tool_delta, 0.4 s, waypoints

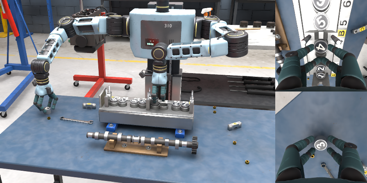R -465 684 1326, 1 100 0, 65 0 76, 32, tips 18 -24 131, 19 24 131, -19 24 131, -19 -24 131. L 93 579 1200, 1 100 0, 18 0 98, 29, tips 19 22 131, 19 -23 131, -19 -7 127, -19 7 126. Base. Camera 1516, 0 41 91, 100 1 0

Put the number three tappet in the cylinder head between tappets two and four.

R500500500500500500499t500500500i500500500m500500500r500500500 L500500508500500500485t500488497i500520493m500502499r500498499 B500500500
